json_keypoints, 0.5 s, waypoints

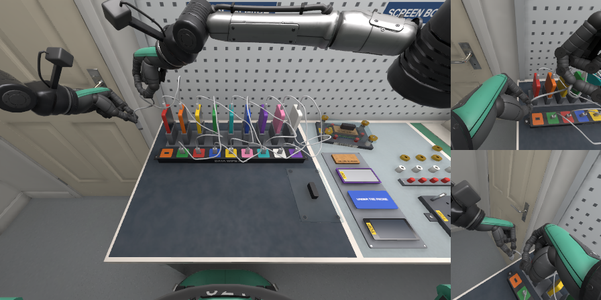R 490 205 282, -11 45 -89, 80 57 19, 0, tips 18 39 107, 19 52 108, 6 44 64, -10 42 57, -22 41 52. L 503 265 204, 13 -57 -81, -97 -23 1, 0, tips 15 -38 125, 17 -52 126, 6 -45 63, -10 -43 56, -22 -42 51. Base. Head 0 43. Camera 117 0 490, 67 0 -74, 0 -100 0
{"right": {"points": [503.1, 151.1, 387.9, 481.6, 199.3, 279.6, 497.6, 210.7, 283.4], "thumb": [17.6, 39.3, 106.6], "index": [19.4, 52.2, 108.0], "middle": [6.1, 44.2, 64.3], "ring": [-10.5, 41.9, 57.4], "little": [-21.6, 40.9, 52.2]}, "left": {"points": [486.7, 333.1, 301.4, 492.8, 262.2, 204.2, 512.2, 266.9, 204.1], "thumb": [15.0, -38.0, 124.9], "index": [16.5, -51.6, 125.7], "middle": [6.5, -44.8, 63.0], "ring": [-10.2, -42.5, 55.8], "little": [-22.0, -41.9, 50.7]}, "base": [0.0, 0.0, 0.000], "head": [-0.001, 0.756]}

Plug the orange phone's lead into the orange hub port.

{"right": {"points": [488.4, 115.7, 296.8, 477.2, 155.8, 183.8, 493.0, 167.4, 188.2], "thumb": [18.4, 43.5, 104.8], "index": [19.1, 48.7, 106.5], "middle": [6.1, 44.2, 64.2], "ring": [-10.4, 41.7, 57.6], "little": [-21.1, 40.5, 52.2]}, "left": {"points": [495.1, 324.7, 252.5, 494.4, 254.2, 154.8, 514.2, 257.2, 154.6], "thumb": [16.0, -47.0, 121.9], "index": [18.5, -43.6, 122.7], "ring": [-10.6, -41.9, 56.3], "little": [-21.5, -41.5, 51.2]}, "base": [0.0, -0.2, 0.000]}
